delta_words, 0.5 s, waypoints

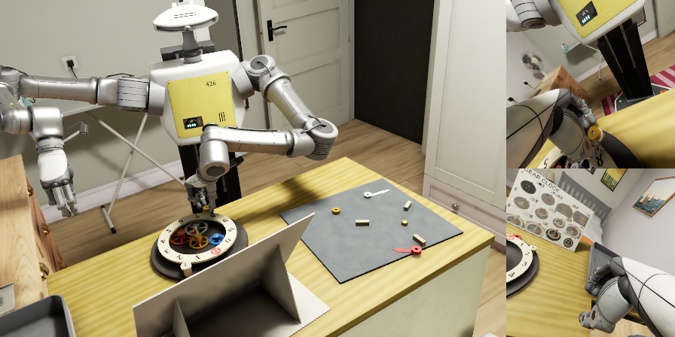R -538 553 917, 1 100 0, 25 0 -97, 38, tips 14 23 134, 26 78 135, 7 78 136, -11 43 71. L -225 701 1081, -1 100 1, 69 2 -72, 33, tips 15 -26 134, 25 -75 136, 7 -76 135, -11 -43 71. Base. Camera 762, -5 48 88, 99 11 0

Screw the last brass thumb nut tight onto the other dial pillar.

R right 0 tipaway 0 open 1t500500500i500500500m500501500r500500499 L right 47 up 37 near 3 tipnear 1 ccw 8 tipright 1 open 1t500501500i500500500m500499500r500500500 B500500500
